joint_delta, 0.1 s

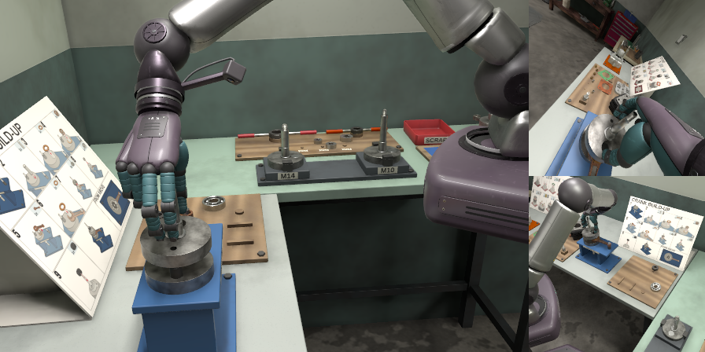R joints -18 45 33 81 21 54 -88, 394 429 195, -7 2 -100, -47 88 5, 63, tips 15 8 124, 24 86 125, 7 86 125, -10 40 66, -22 40 60. Torso joints 710. Base. Camera -17 837 491, 50 -77 -40, -84 -53 -4

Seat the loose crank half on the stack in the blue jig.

R501512513486476523445500t500499499i499499500m500500500r500500500l500500500
